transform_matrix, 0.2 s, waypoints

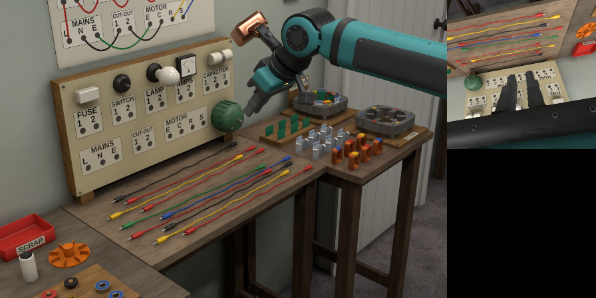R 650 -193 317, 57 -19 -80, 33 94 0, 16. Base. Camera 294 852 723, 34 -84 -41, -93 -37 -3
matrix: -0.752 0.329 0.571 0.650 0.265 0.944 -0.195 -0.193 -0.604 0.005 -0.797 0.317; gripper: 0.016
base: 0.000 0.000 0.000

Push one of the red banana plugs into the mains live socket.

matrix: -0.689 0.374 0.621 0.677 0.277 0.927 -0.251 -0.268 -0.670 -0.001 -0.742 0.311
